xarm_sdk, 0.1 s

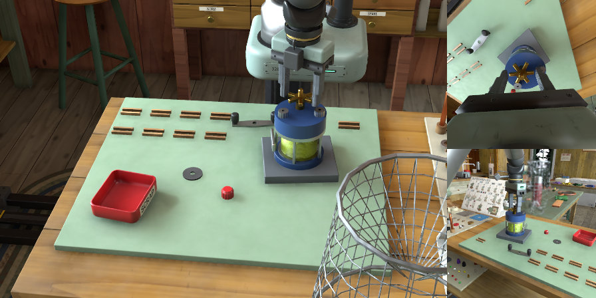R 576 56 172, 0 0 -100, 44 90 0, 60. Base. Camera 1685 81 855, -79 -13 -59, -14 99 -3
arm.set_servo_cartesian([576.2, 55.9, 171.7, 179.9, 0.2, 153.9])
arm.set_gripper_position(462)
base.move(0.0, 0.0, 0.0)

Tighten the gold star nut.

arm.set_servo_cartesian([576.1, 56.0, 171.3, 180.0, 0.2, 153.9])
